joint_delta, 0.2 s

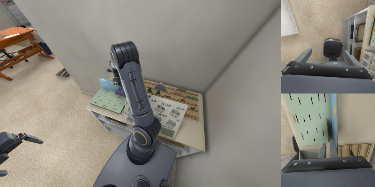R joints 5 32 -33 89 -1 53 136, 452 -442 983, 0 0 -100, 21 -98 0, 13. L joints -30 16 -12 96 -16 76 23, 420 150 1152, 0 0 -100, 0 -100 0, 110. Torso joints 582. Base. Head -58 52. Camera 13 -65 1589, 33 -52 -79, -85 -53 0

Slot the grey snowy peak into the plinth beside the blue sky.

R478439480515476544499500 B500500500
